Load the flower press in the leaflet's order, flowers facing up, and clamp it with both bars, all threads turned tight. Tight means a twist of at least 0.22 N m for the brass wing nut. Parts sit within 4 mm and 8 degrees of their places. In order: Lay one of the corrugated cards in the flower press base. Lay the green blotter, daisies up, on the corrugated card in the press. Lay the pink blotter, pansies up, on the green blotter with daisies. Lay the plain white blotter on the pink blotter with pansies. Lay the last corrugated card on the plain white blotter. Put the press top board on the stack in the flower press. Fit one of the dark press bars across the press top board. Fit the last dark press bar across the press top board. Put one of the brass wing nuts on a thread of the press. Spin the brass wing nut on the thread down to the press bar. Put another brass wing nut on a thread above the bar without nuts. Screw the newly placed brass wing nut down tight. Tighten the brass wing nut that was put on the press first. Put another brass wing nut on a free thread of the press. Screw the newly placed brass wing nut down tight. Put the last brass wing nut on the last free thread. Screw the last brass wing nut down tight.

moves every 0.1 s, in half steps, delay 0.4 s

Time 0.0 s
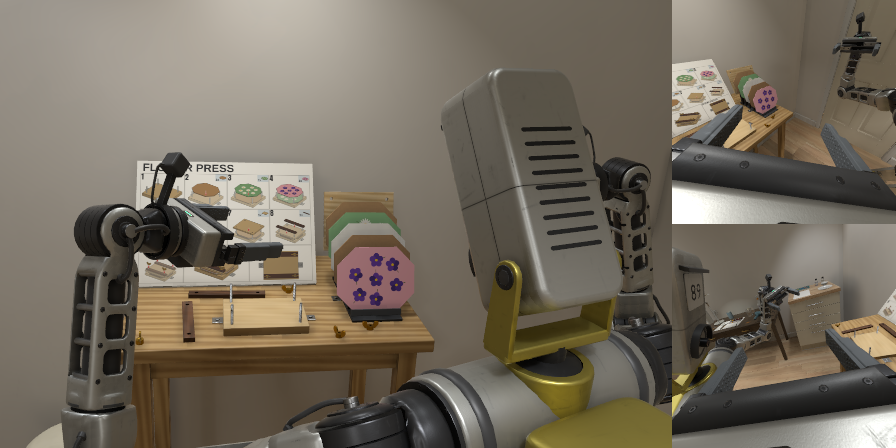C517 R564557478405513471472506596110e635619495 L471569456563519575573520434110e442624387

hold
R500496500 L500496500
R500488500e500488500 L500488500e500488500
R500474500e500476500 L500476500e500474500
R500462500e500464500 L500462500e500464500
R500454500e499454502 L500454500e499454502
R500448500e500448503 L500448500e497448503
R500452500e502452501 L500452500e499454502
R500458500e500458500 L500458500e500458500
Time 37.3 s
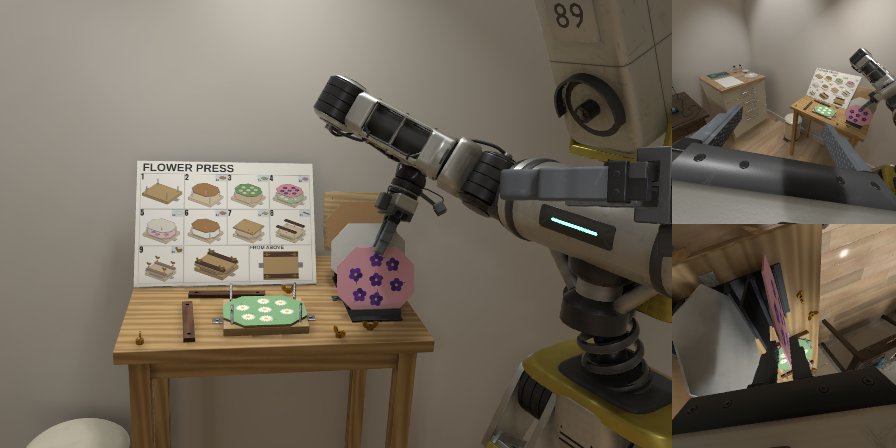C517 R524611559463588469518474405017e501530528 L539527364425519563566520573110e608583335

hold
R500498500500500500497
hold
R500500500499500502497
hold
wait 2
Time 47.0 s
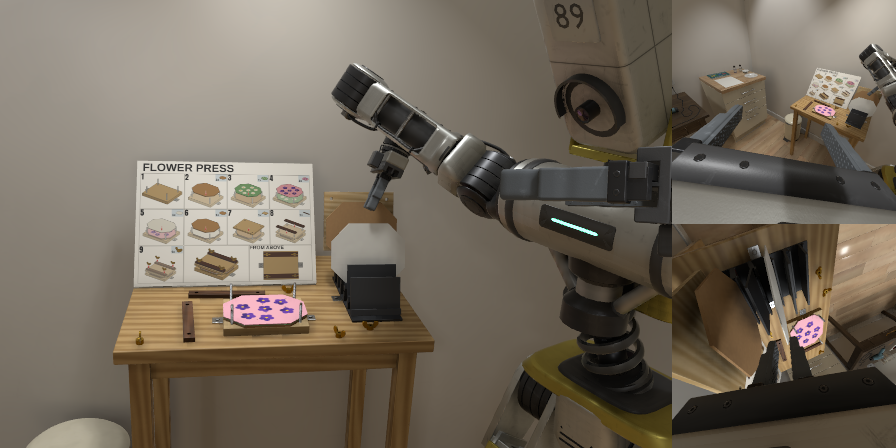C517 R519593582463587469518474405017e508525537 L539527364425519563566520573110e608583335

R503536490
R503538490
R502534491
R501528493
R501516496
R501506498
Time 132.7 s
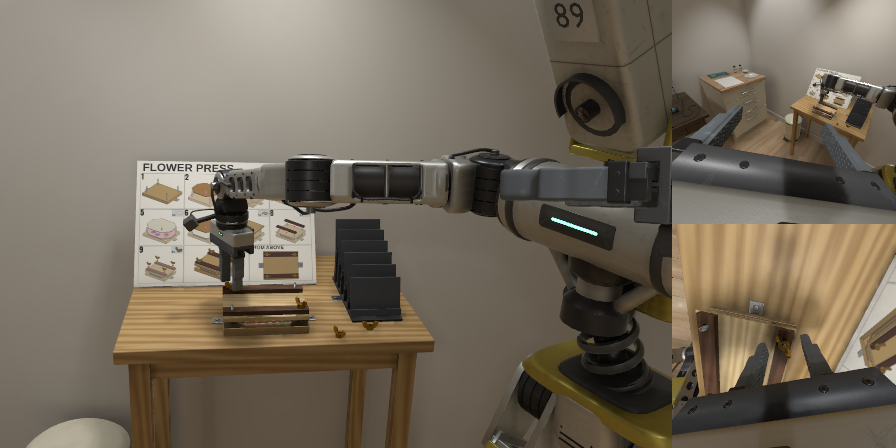C517 R447631551500600500441500581046e490559495 L539527364425519563566520573110e608583335

R500500500500500500460
R500500500500500500460
R500500500500500500486
hold
hold
R500500500500524500500
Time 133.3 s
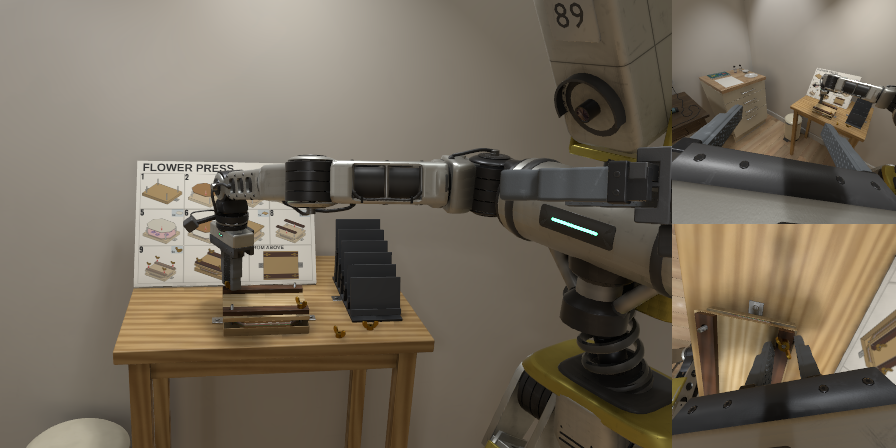C517 R448631551500600500441500581013e490559495 L539527364425519563566520573110e608583335

R500500500500566500500
R500500500500598500500
R500500500500610500500
R500500500500612500500
R500500500500610500500
R500500500500610500500
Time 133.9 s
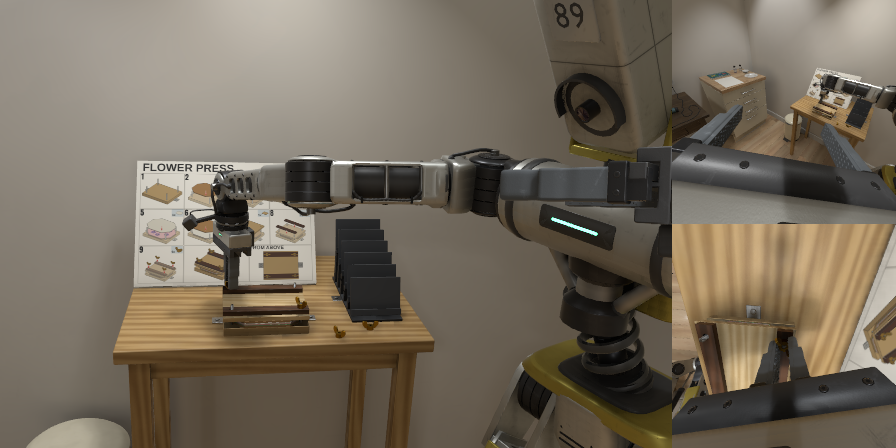C517 R448631551500600500468500595013e490559495 L539527364425519563566520573110e608583335

R500500500500612500500
R500500500500612500500
R500500500500612500500
R500500500500612500500
R500500500500612500500
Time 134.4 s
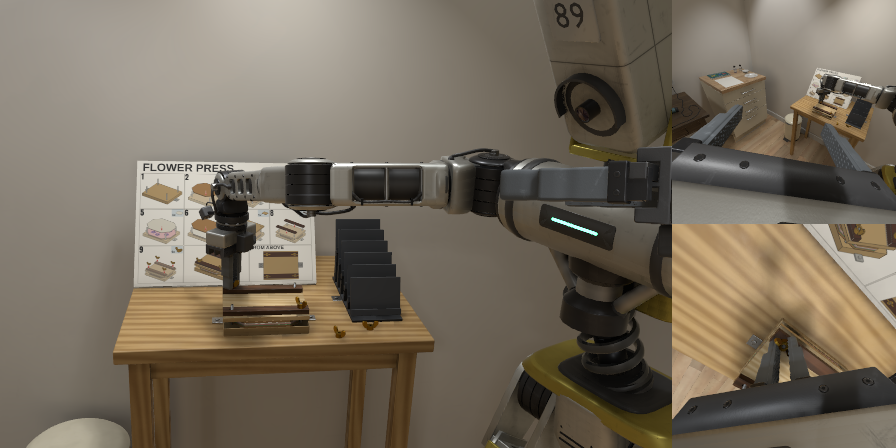C517 R447631551500600500563500578013e490560495 L539527364425519563566520573110e608583335

R500500500500614500500
R500500500500614500500
R500500500500598500500
R500500500500570500500
R500500500500550500500
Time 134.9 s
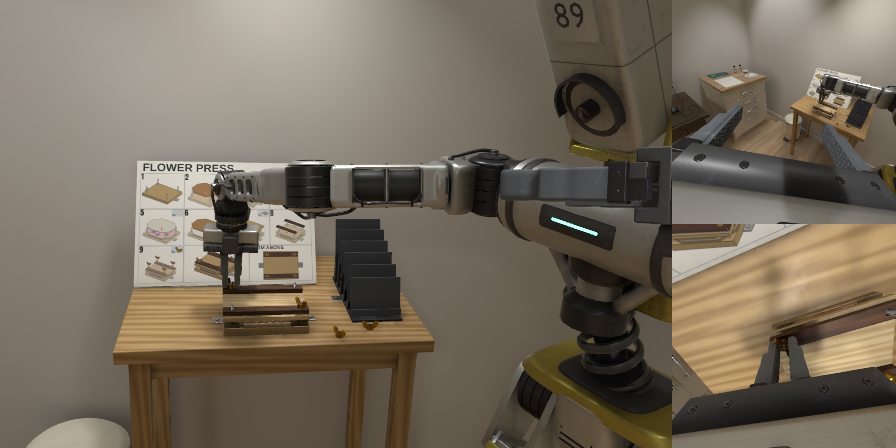C517 R447631551500600500599500489013e490561495 L539527364425519563566520573110e608583335

R500502500500542500500
R500502500500542500500
R500502500500544500500
R500502500500536500500
hold
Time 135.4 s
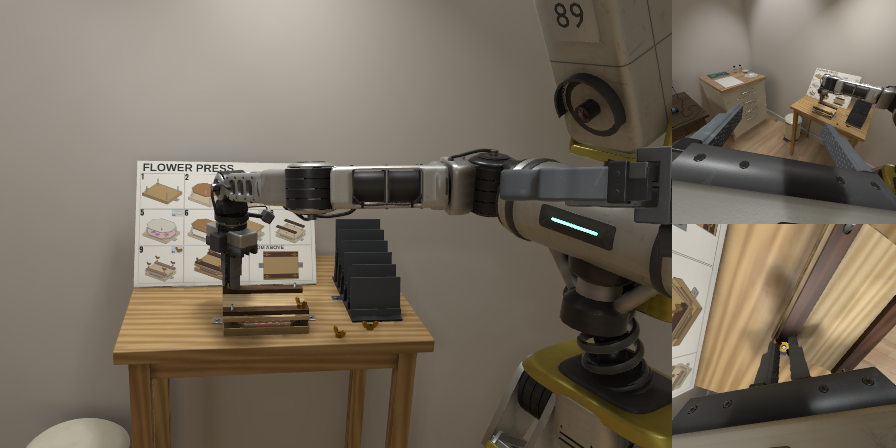C517 R447631551500600500572500431014e490561495 L539527364425519563566520573110e608583335

hold
hold
R500502500500506500530
hold
R500500500
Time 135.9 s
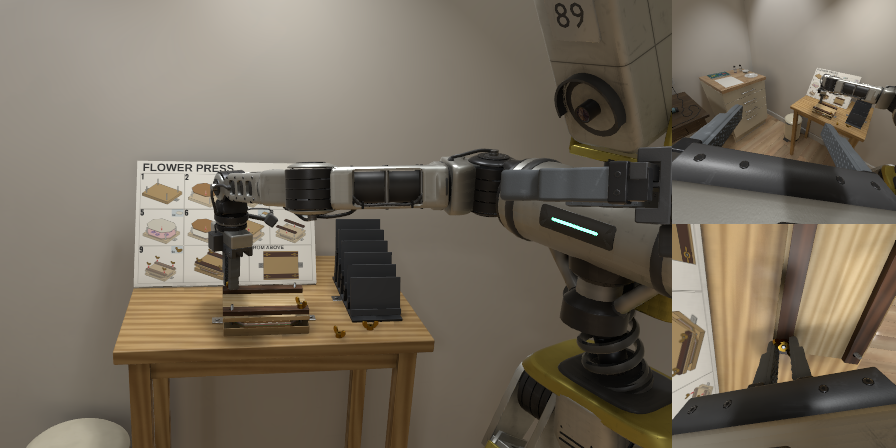C517 R447631551500600500555500416016e490562495 L539527364425519563566520573110e608583335

hold
hold
hold
R500480500
R504458498
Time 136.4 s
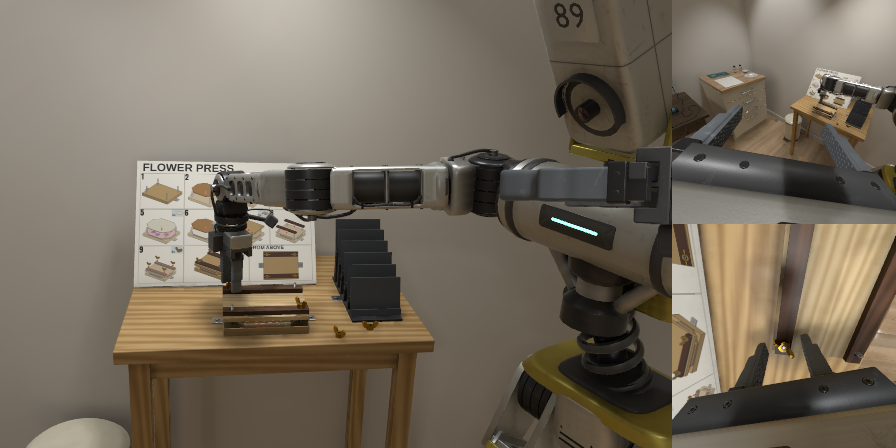C517 R447632551500600500553500415046e490562495 L539527364425519563566520573110e608583335

R528446492
R554450483503500497500
R577462474504498495500
R593476469505498497500
R601486468507498495500
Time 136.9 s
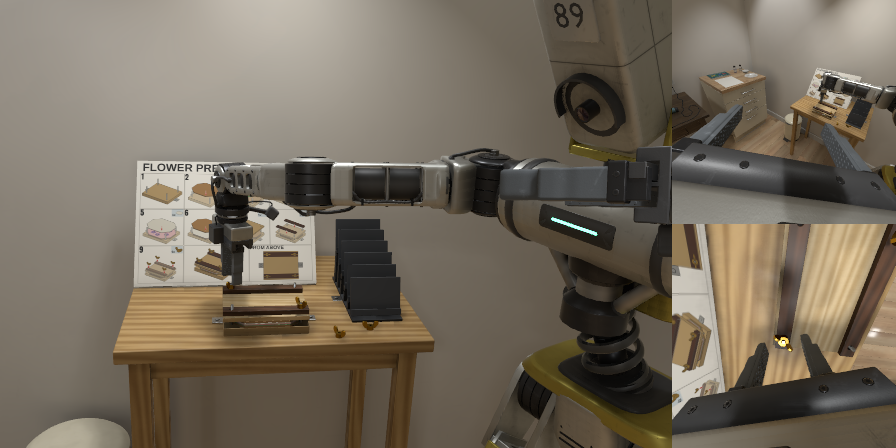C517 R450624551500600500552500415046e490557492 L539527364425519563566520573110e608583335

R601492468507496495503
R601498468507494495500
R602502467508494494500
R601508465508494494500
R598518463507492492500
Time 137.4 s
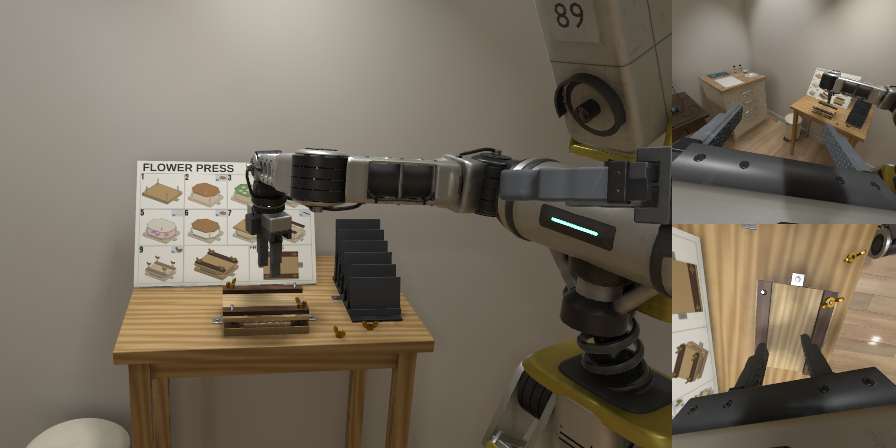C517 R473618543503600505554503416049e495552472 L539527364425519563566520573110e608583335

R584538461503488490500
R568552461500486487500
R549550468499486489500
R532538475498488490500
R517522486
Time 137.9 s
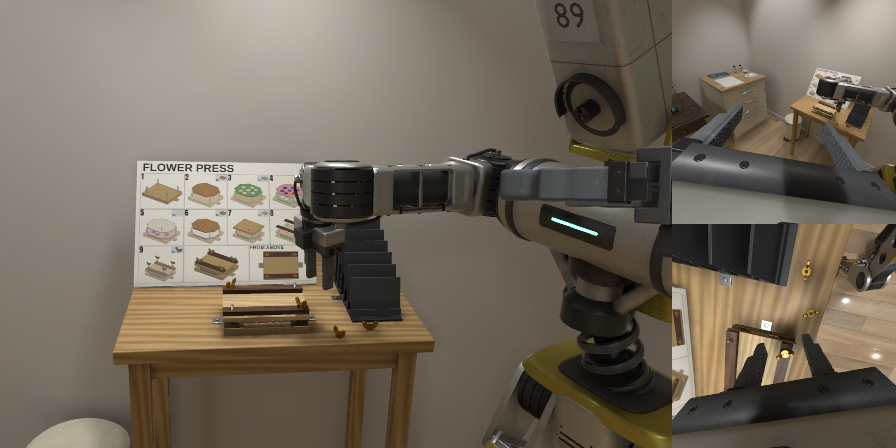C517 R499622533507599512560505420049e504555456 L539527364425519563566520573110e608583335

hold
hold
hold
R497516500500502500500
R497532500
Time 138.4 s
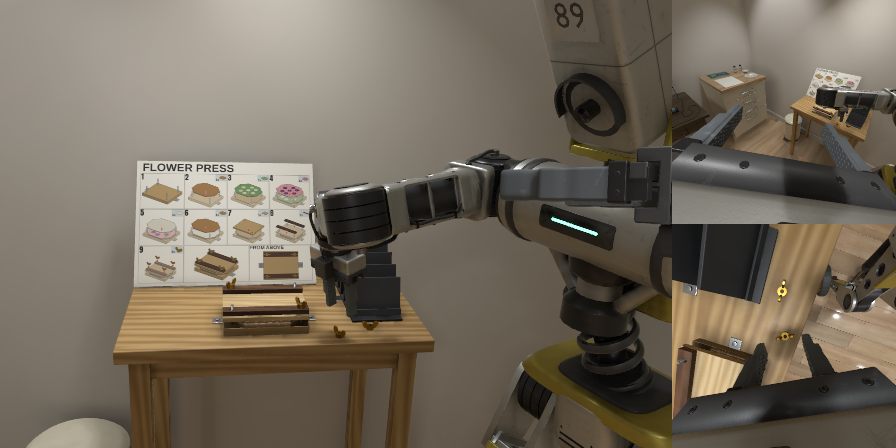C517 R506630527513599512567500426049e507560451 L539527364425519563566520573110e608583335

R499538502500502500500
R500534500500502500500
R500530500
R500526500
R502524501
R502524501
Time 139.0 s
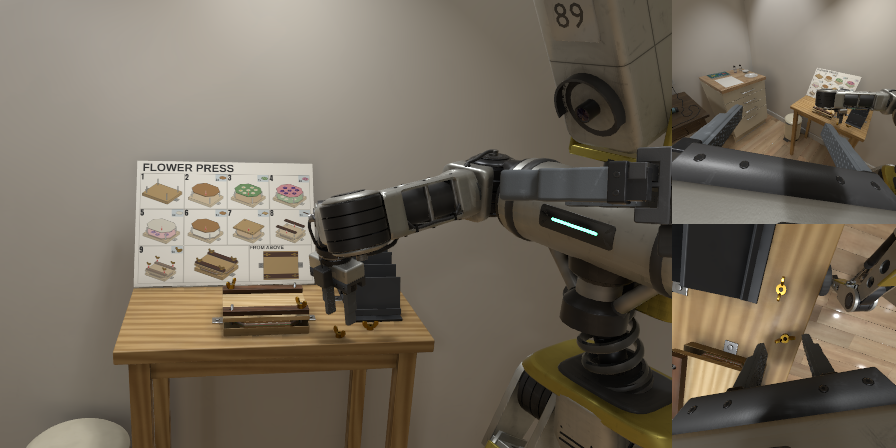C517 R506636527513599511566500425049e507564452 L539527364425519563566520573110e608583335

R502516501
hold
hold
hold
R498500499500500500460
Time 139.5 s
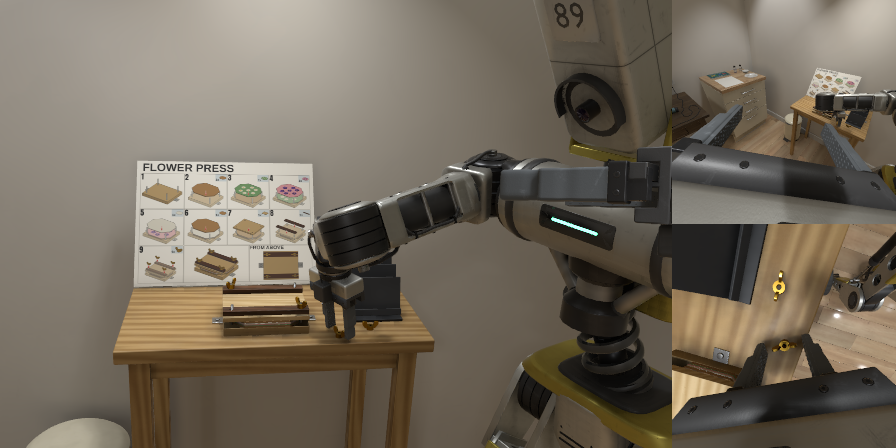C517 R506643528513598511565500424049e507568453 L539527364425519563566520573110e608583335

R498500499500500500460
R500500500500500500464
hold
hold
hold
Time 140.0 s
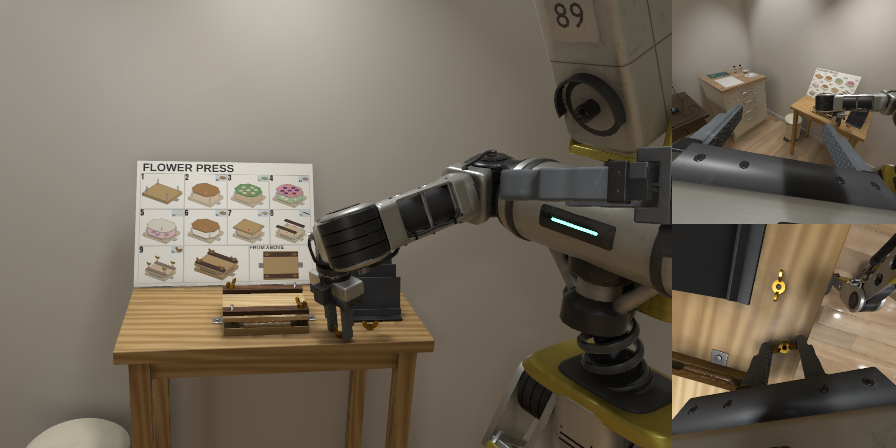C517 R506644528513598511565500424034e507568453 L539527364425519563566520573110e608583335

R498476499
R496450499
R494428500500494500500
R489418504500486500500e500444494
R468414510500464503500
R447422513500444503500
R429446505499432502500
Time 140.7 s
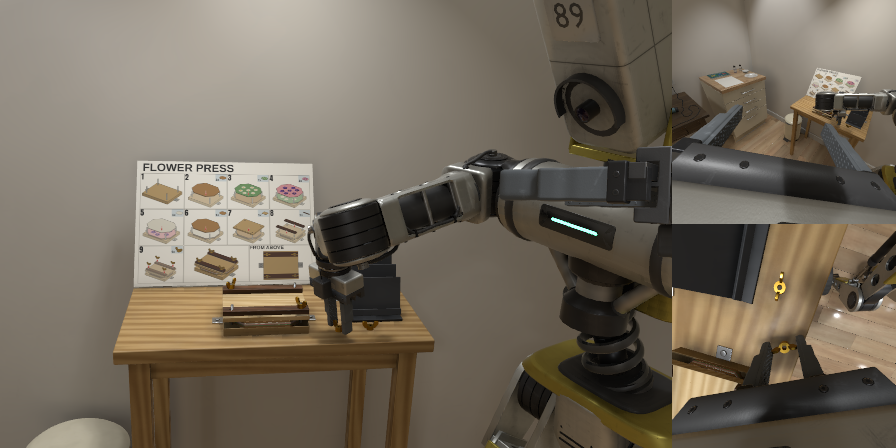C517 R506637527513599511566500425033e507563452 L539527364425519563566520573110e608583335

R418470498498428499500
R413488494498428499500
R413496491498428499500
R411498490498428499500
R410500488500428500500
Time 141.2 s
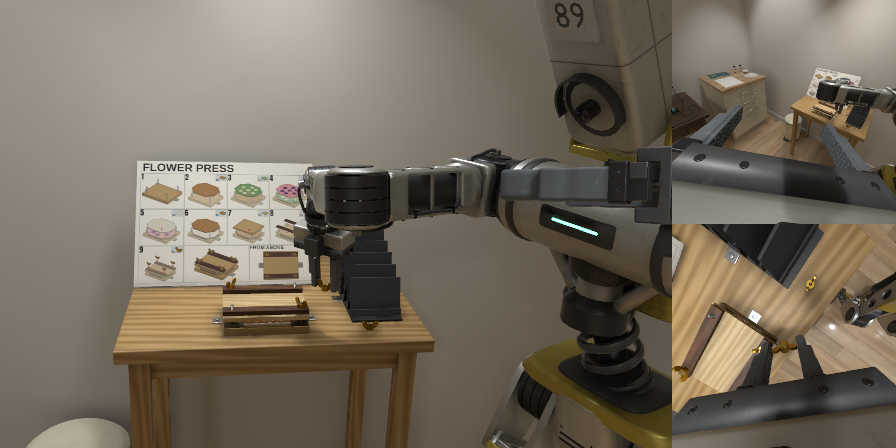C517 R493618529506599515592501460033e507552452 L539527364425519563566520573110e608583335

R410500488500430503500
R413502488500430503500
R423504489502438504500
R437510491503448503500
R460524495502468501500
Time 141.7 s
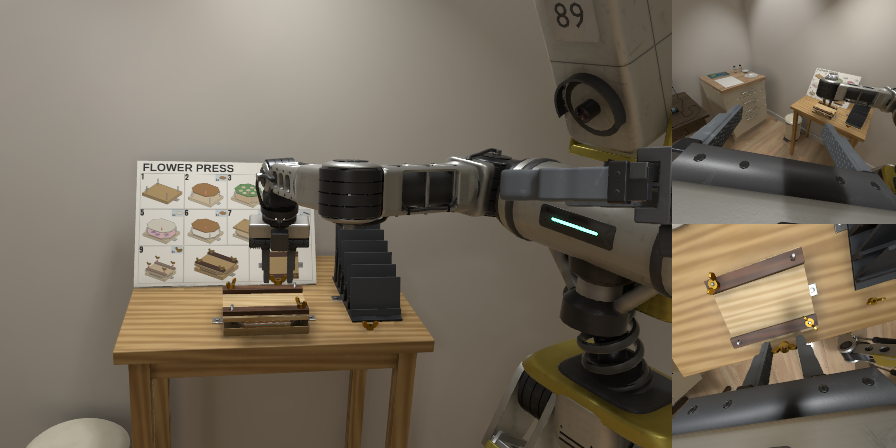C517 R470617527497599515597499526033e504552456 L539527364425519563566520573110e608583335

R482538500500486503500
R493528502
R499510502
hold
hold
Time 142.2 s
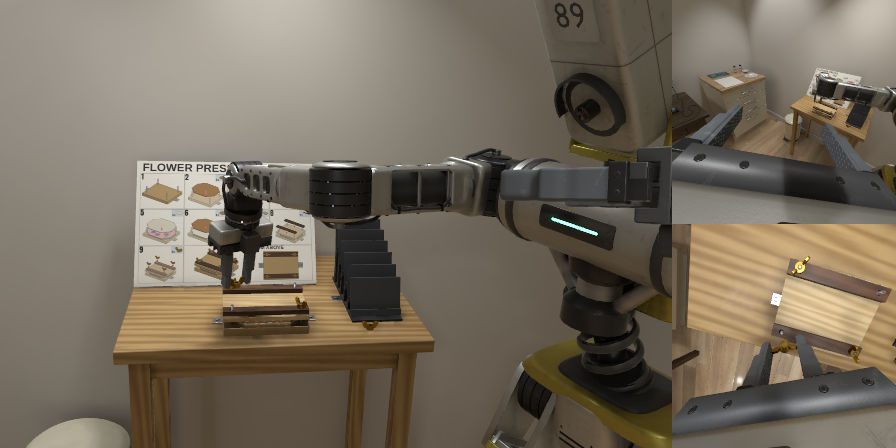C517 R453621525489599513576500565033e501555460 L539527364425519563566520573110e608583335

hold
R497510503
R495518506501500498500
R496520505
R497514500
R500508500
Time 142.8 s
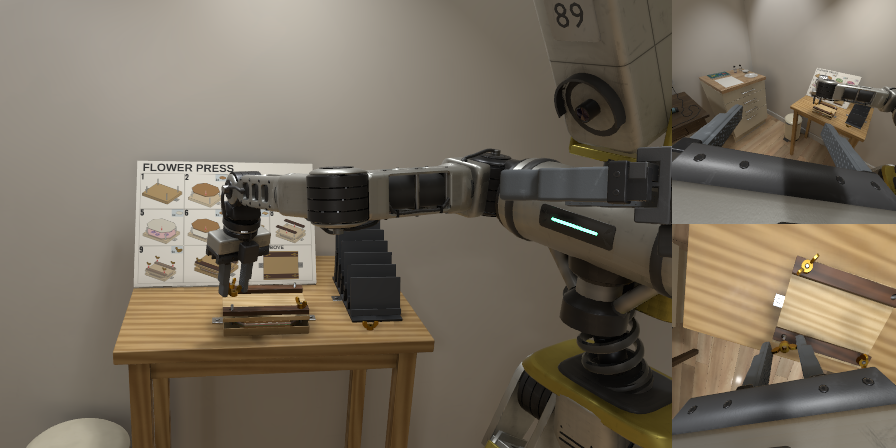C517 R453624525488598513576500565033e501556460 L539527364425519563566520573110e608583335

R500506500
R500506500
R500506500
R500506500
R500506500
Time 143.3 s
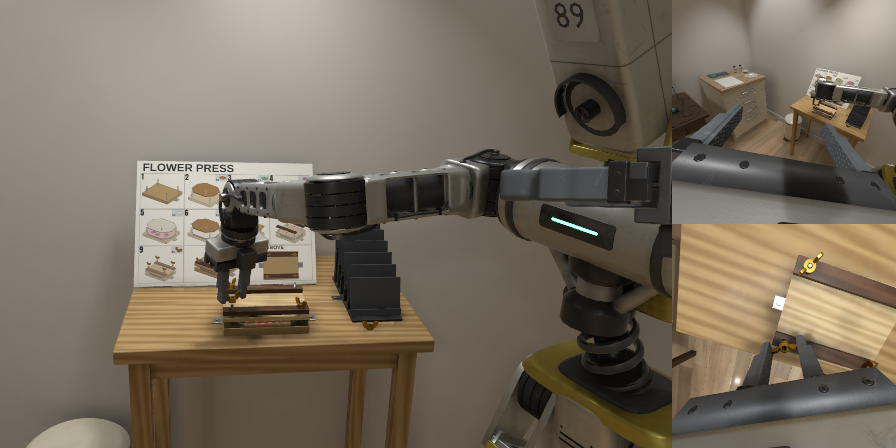C517 R452627526489598513576500565033e500558461 L539527364425519563566520573110e608583335

R500508500
R500508500
hold
hold
hold
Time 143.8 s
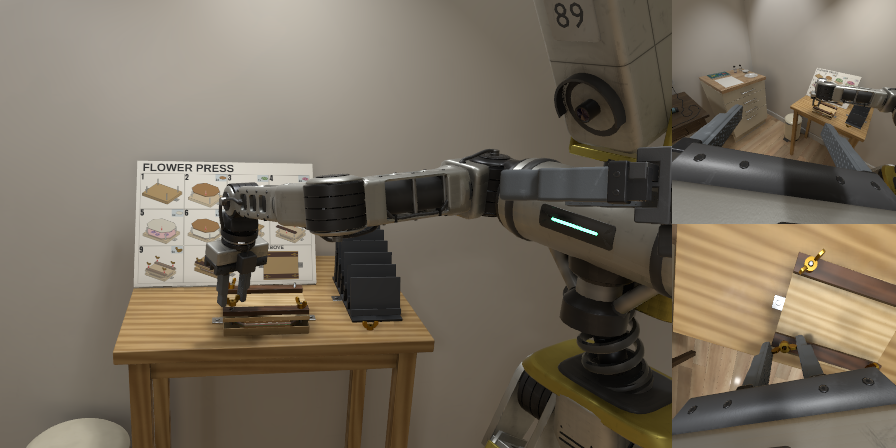C517 R452629526489598513576500565033e500559462 L539527364425519563566520573110e608583335

R499500502500500500512
hold
hold
hold
R501498498495500496500
R503496497488500490500
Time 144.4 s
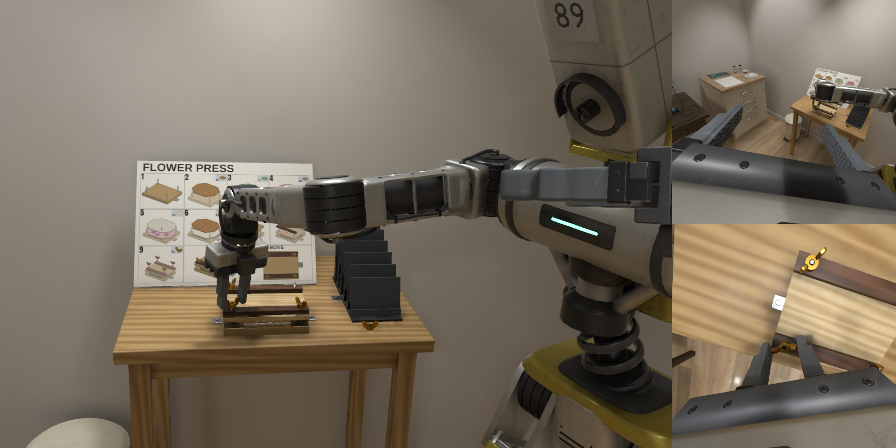C517 R452630526489598513576500565045e500560462 L539527364425519563566520573110e608583335

R503494497483500486500
R503494497482500484500
R501496498486500488500
hold
hold
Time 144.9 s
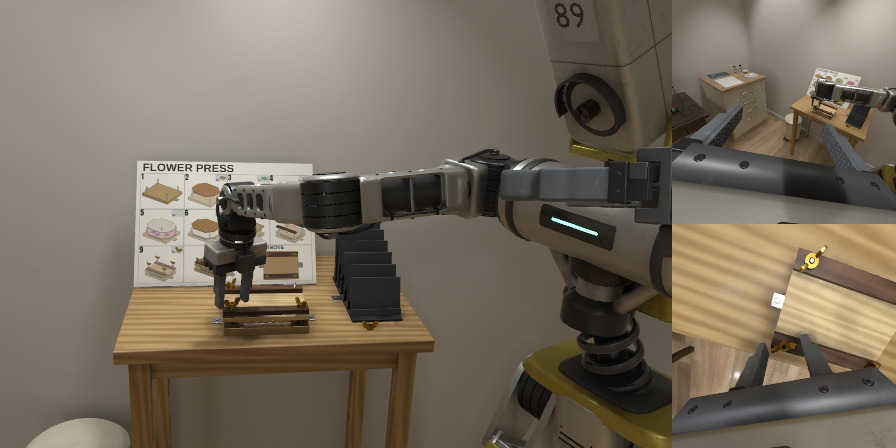C517 R452629526495600506576500565045e498558466 L539527364425519563566520573110e608583335

R501500498
hold
R489500506
R470500519
R460502516
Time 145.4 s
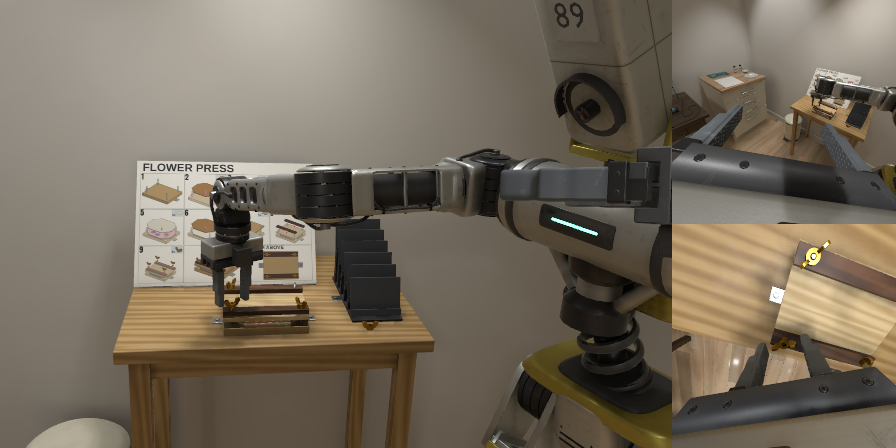C517 R453629525500600500576500565045e496557470 L539527364425519563566520573110e608583335

R464502493
R488500477499492502500
R527498478499478502500
R549500474500468500500
R548500454500462500500e527482444
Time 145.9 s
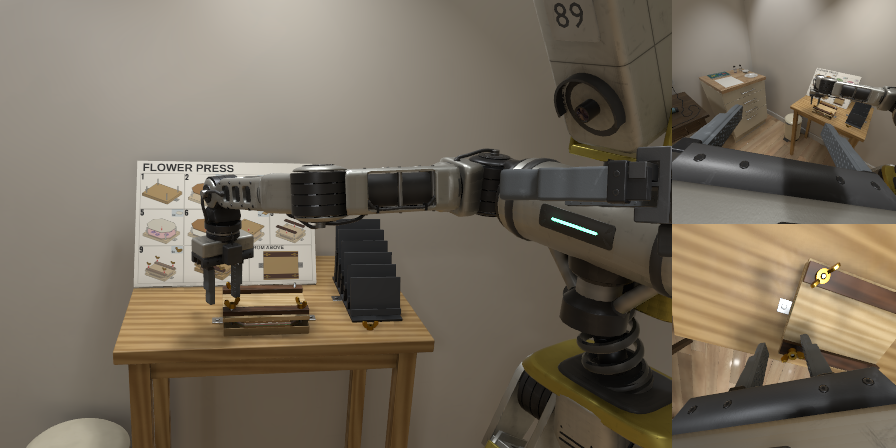C517 R446629527500600500576500566045e494559475 L539527364425519563566520573110e608583335

R527500444500462500500
R491498452500462500500
R463502476498462499500
R448502503498462499500
R460502529500462500500
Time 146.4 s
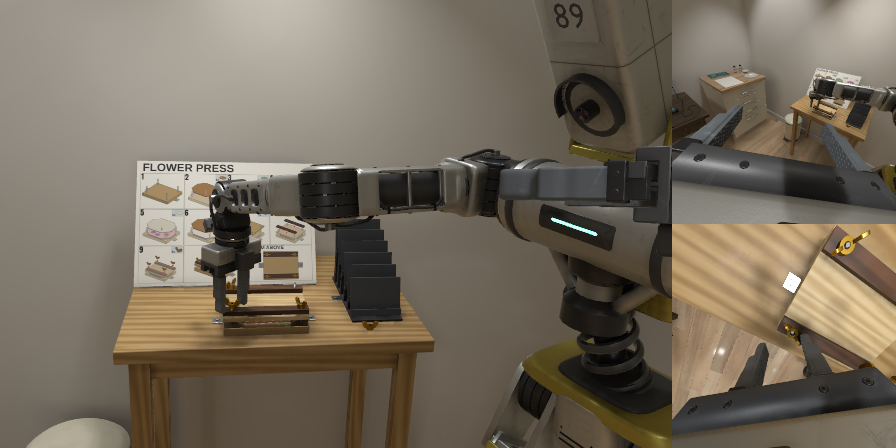C517 R454629517499600500555500584046e499555463 L539527364425519563566520573110e608583335

R483500544502462501500
R522500542500464500500
R555500528499464502500
R570500507502462501500
R568500482501462498500
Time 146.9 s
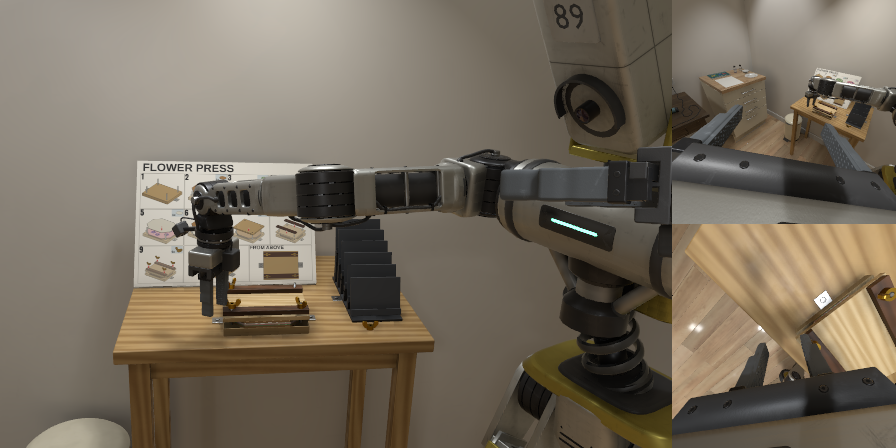C517 R446629519501600500522500597045e496557470 L539527364425519563566520573110e608583335

R537500460500462500500
R498500456500464500500
R468500464500464500500
R448500484500462500500
R454502513500462500500
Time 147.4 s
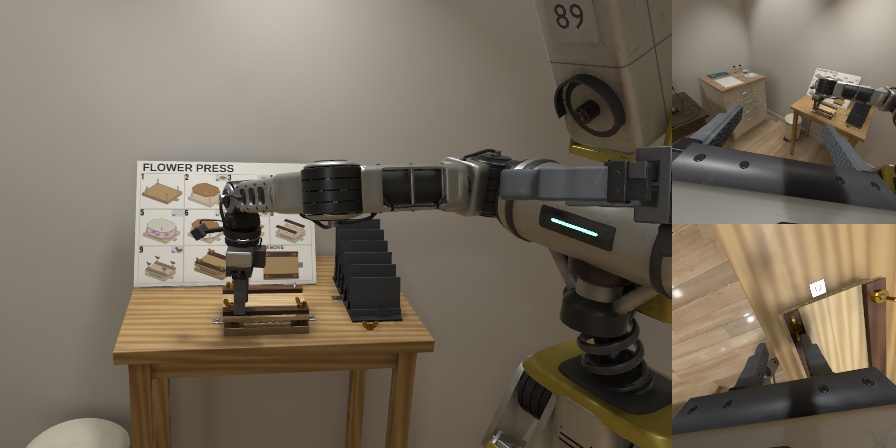C517 R459629518499600500488500599046e500554462 L539527364425519563566520573110e608583335

R479502543500462500500
R514500554500462500500
R545500552500462500500
R562500532500464500500
R561502505500464500500
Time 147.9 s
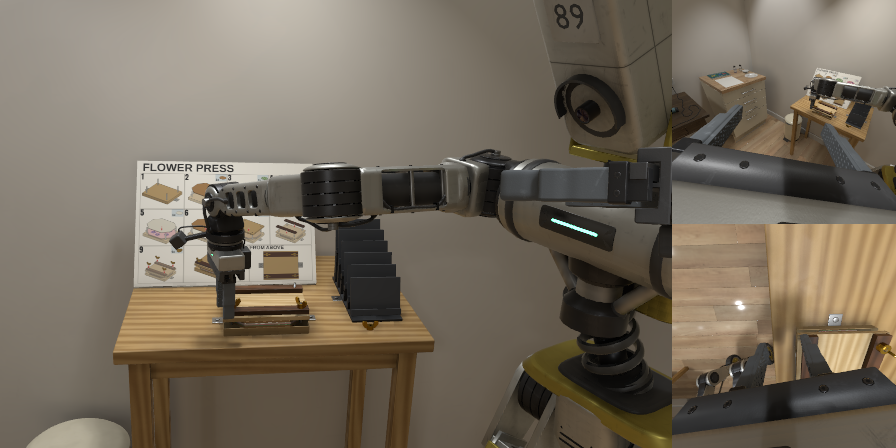C517 R451629517500600500455500589045e497556466 L539527364425519563566520573110e608583335

R536500473500462500500
R508500451500462500500
R479500453500462500500
R457502471498462499500
R456502505500462500500
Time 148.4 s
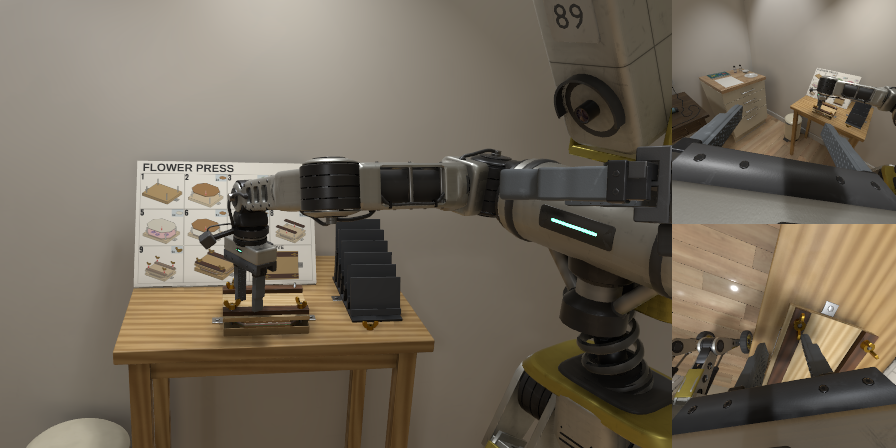C517 R462629522500600500427500569046e499553464 L539527364425519563566520573110e608583335

R470502541500462500500
R495500561500462500500
R519500569500464500500
R539500552502464501500
R548500518502464501500
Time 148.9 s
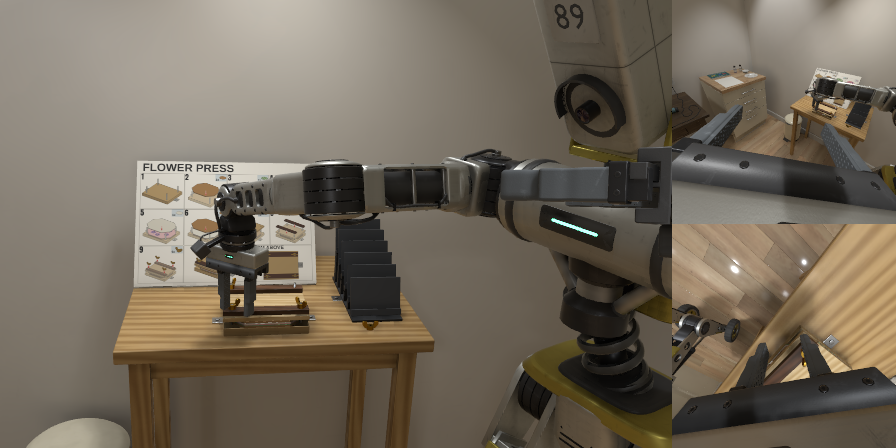C517 R455629520500600500408500539045e498555465 L539527364425519563566520573110e608583335

R540500479500462500500
R522500453500462500500
R495500451500462500500
R469500463498462499500
R457502498498462499500
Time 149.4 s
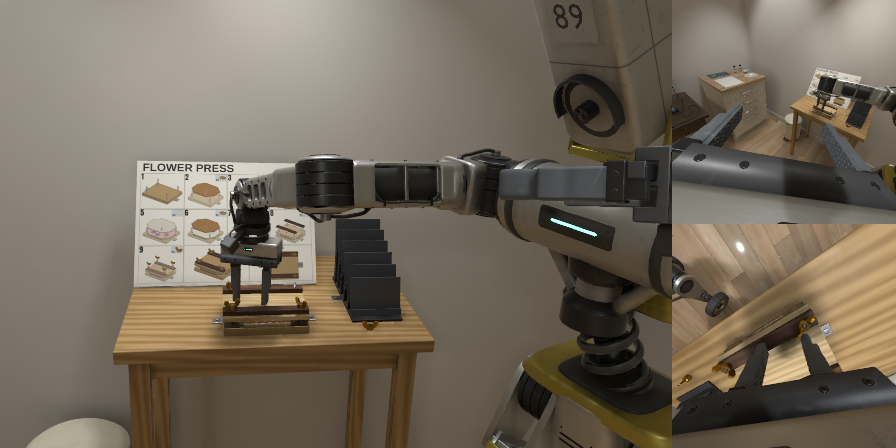C517 R463629528499600500400499506046e497553467 L539527364425519563566520573110e608583335

R457502534500462500500
R465502541500472500500
R471504515
R482508493500496500500
R492510491
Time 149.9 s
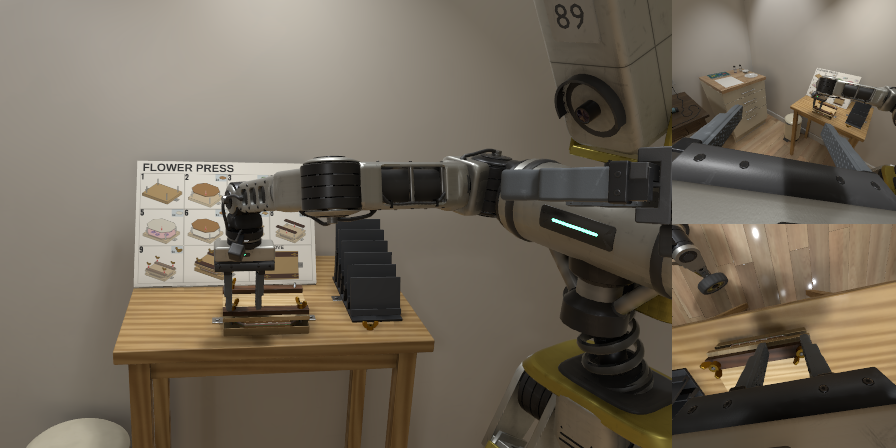C517 R457630524500600499404500471045e497554468 L539527364425519563566520573110e608583335

R500508497
hold
hold
hold
hold
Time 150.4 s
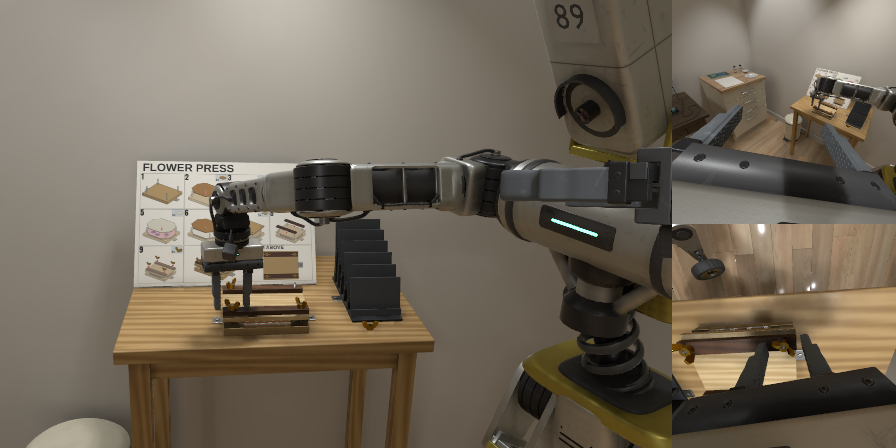C517 R452631525500600500406500465045e495556471 L539527364425519563566520573110e608583335

R500500500500502500460
R500500500500500500460
R500500500500500500460
R499500502500500500485
R500500500500508500500
R500500500500544500500
R500500500500582500500
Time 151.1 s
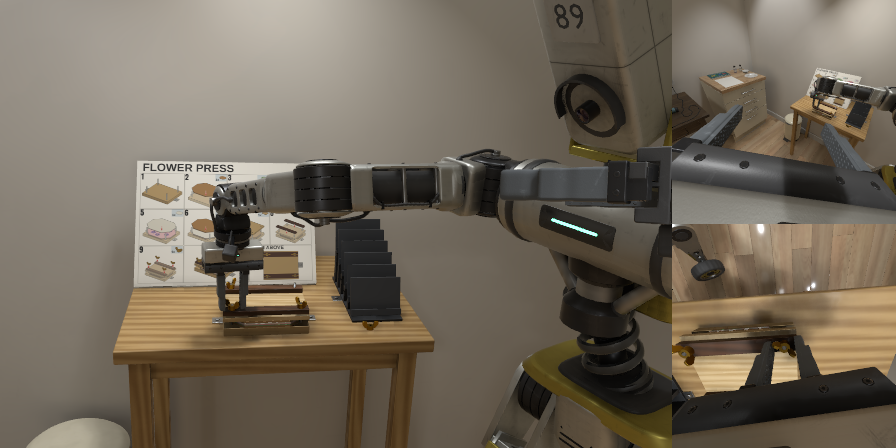C517 R453631525500600500406500465013e495556471 L539527364425519563566520573110e608583335

R500500500500602500500
R500500500500608500500
R502500501500608500500
R502500501500608500500
R503500500500608500500
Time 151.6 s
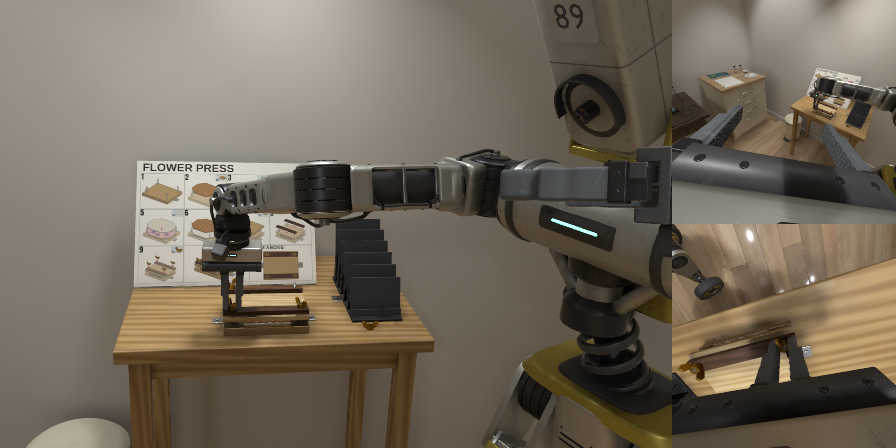C517 R452632525500600499400500505013e495556471 L539527364425519563566520573110e608583335

R503500500501608498500
R503500500500606497500
R503500500498606499500
R503500500498608499500
R504500498500608500500
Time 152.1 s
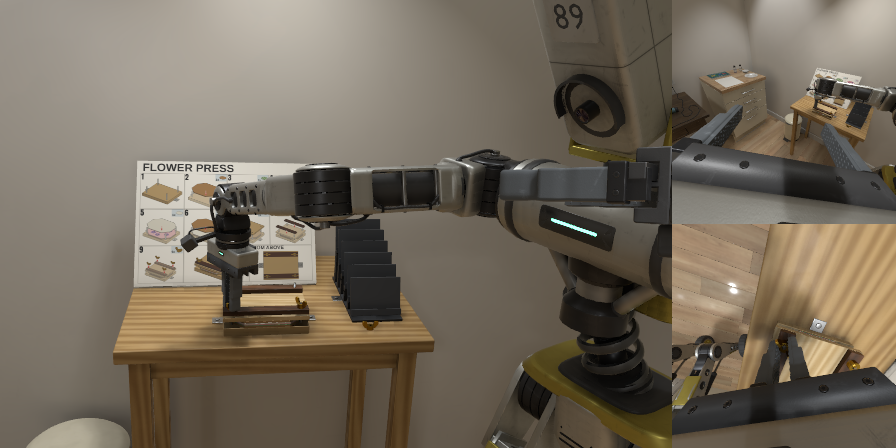C517 R452632525499600500449500586013e496557470 L539527364425519563566520573110e608583335

R503500497500608500500
R503500497498602499500
R503500497498568499500
R501500498498530499500
hold
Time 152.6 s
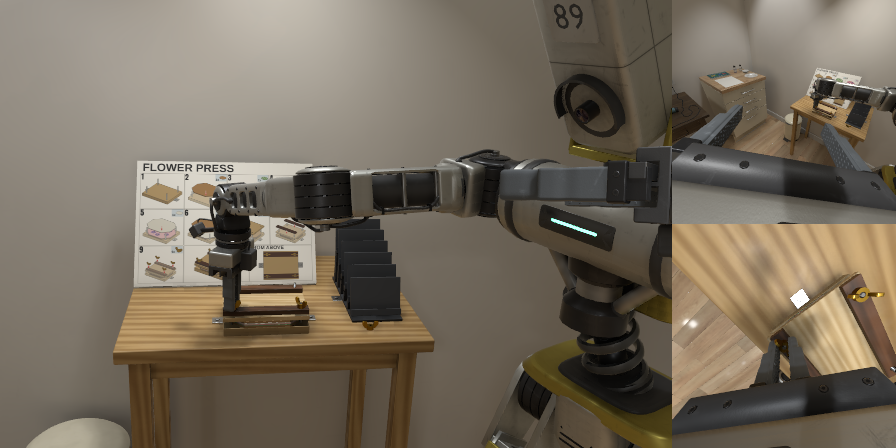C517 R452632525499600500542500591014e496558470 L539527364425519563566520573110e608583335

hold
R501500498498504499532
hold
hold
hold
